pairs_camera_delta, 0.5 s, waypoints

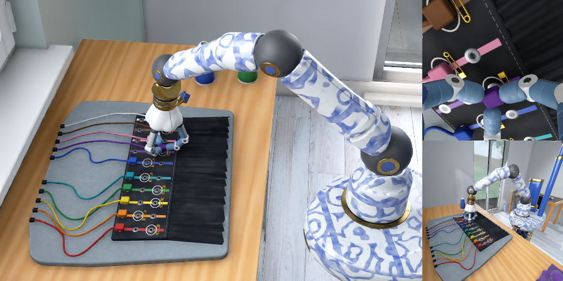R -126 21 1800, -9 74 66, 45 63 -63, 18, tips 0 -18 132, 14 8 132, -15 8 132. Camera 1245, -2 -75 -66

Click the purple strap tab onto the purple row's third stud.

position x=+0 y=+9 z=+8 rotation rx=+0.1 ry=+0.1 rz=+0.1 grip=-15 thumb thumb_x=+0 thumb_y=+10 thumb_z=-7 index index_x=-15 index_y=-9 index_z=-12 middle middle_x=+15 middle_y=-9 middle_z=-12
